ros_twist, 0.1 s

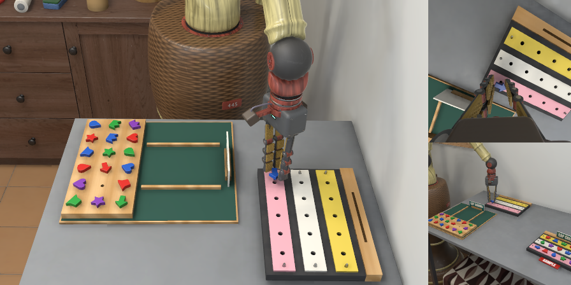R 615 -61 65, 0 0 -100, 99 15 0, 27. Base. Camera 1393 -511 871, -72 28 -64, 35 94 1

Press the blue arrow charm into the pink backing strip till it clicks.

twist: {linear: {x: 0.003, y: -0.002, z: -0.016}, angular: {x: 0.00, y: 0.00, z: -0.06}}
gripper: {position: 0.013}
cmd_vel: {linear: {x: 0.000, y: 0.000}, angular: {z: 0.00}}
